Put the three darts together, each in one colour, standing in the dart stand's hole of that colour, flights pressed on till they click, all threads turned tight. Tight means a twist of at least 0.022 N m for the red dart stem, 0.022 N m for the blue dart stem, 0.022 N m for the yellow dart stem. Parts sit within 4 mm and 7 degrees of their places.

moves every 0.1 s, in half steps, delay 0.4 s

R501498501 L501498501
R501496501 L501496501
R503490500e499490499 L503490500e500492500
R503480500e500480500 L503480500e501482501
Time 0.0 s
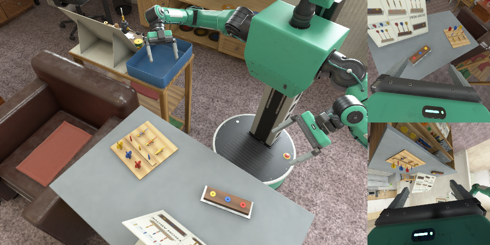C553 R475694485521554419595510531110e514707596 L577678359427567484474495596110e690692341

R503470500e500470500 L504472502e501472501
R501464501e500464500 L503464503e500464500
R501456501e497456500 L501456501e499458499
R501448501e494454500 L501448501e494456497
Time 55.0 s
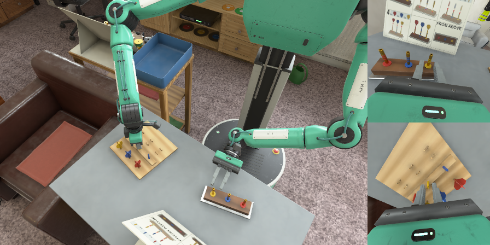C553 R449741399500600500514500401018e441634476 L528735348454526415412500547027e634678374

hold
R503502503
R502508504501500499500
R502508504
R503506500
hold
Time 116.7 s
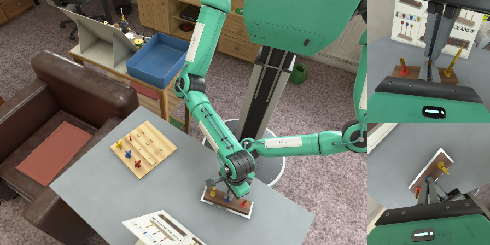C553 R540729340501600500477500597006e507678428 L538736337454526415412500548008e643675369

R500498503500524500500
hold
hold
R500498503500502500517 L501498501500500500518
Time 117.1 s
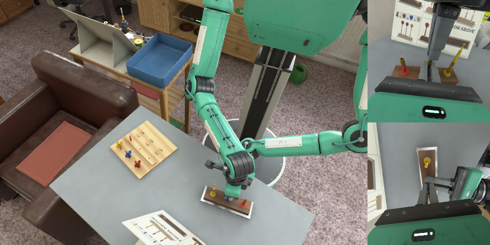C553 R540729340500600500538500592005e515682430 L539736336454526415412500548008e643675369

hold
hold
R500498503
hold
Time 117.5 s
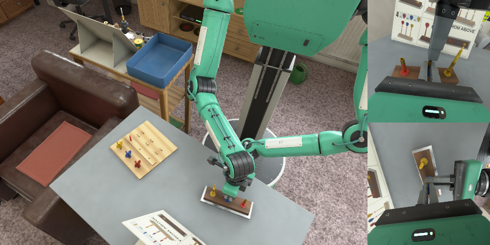C553 R540729341500600500543500590019e515682430 L539736336454526415412500548022e643675369

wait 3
L499498501
hold
L499498501
hold
hold
R500482503 L507496514
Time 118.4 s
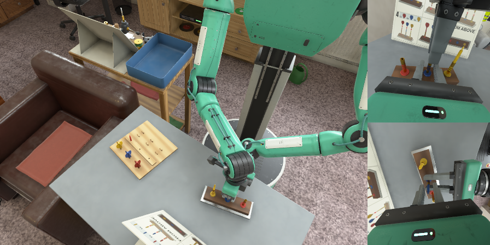C553 R540729341500600500543500590022e515682430 L538736336454526415412500547026e643675369

R497462503500498500500 L517494526
R481446512500488500500 L536494532
R461444526500476500500 L551492527e541496493
R431464545500460500500 L561496506e549488487
R407486559501446501500 L561500485e550484486
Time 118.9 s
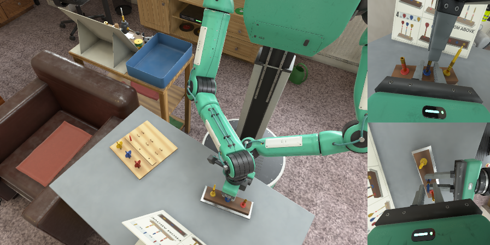C553 R539724341500600500542500591022e515682430 L541735339454526415412500547026e645675369

R397500569501438501500 L547502480
R397502571500438500500e398484567 L528498487
R398502573500438500500e400476571 L514498496
R398500573500438500500 L506498500
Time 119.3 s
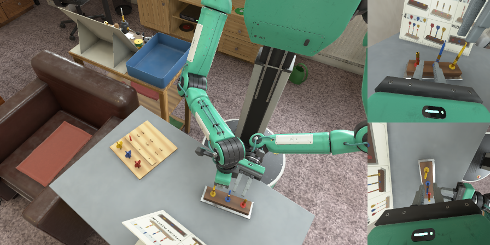C553 R526717349500600500516500599022e500681437 L552735340454526415412500547026e655673367

R401504573500438500500
R399506571501438501500
R401510570501438501500
R402514571501438501500
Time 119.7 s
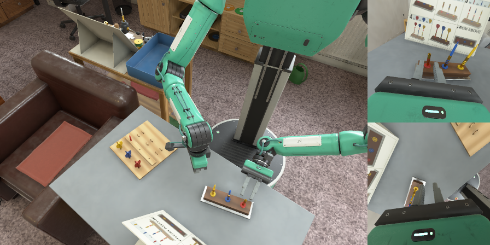C553 R503718364500600499469500595022e479677453 L556735338454526415412500548026e659672366

R402520571500438500500
R402522571500438500500
R404524570501438501500
R404526570500438503500
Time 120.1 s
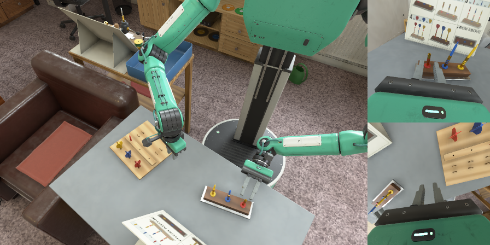C553 R479721381500600500425500566022e463668470 L556735338454526415412500548026e659672366

R406530569499438501500
R408530568500440500500
R416528562500444500500
R428524551499452501500
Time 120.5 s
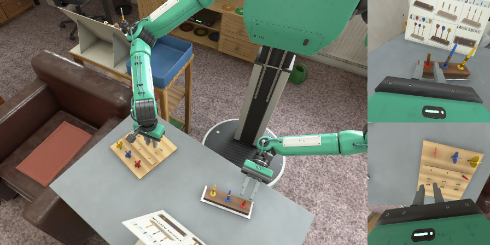C553 R457727396500600500403500525022e452657486 L556735338454526415412500548026e659672366

R450516538500466503500
R472508523501480501500
R488502511500490500500
hold
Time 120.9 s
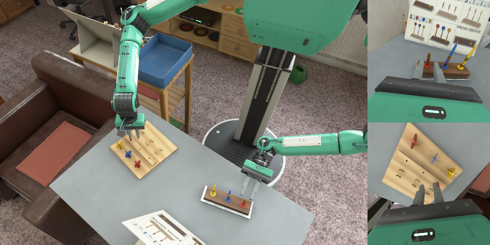C553 R441733408500600500400500490022e448648496 L556735338454526415412500548026e659672366

hold
hold
hold
hold
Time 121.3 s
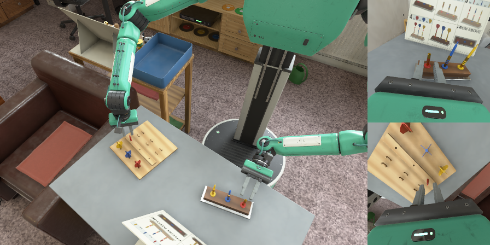C553 R437734411500600500402500480022e447646497 L556735338454526415412500547026e659672366

hold
R504498498 L504498501
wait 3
R504512501501500501497
R507526501
R507532498e506514487
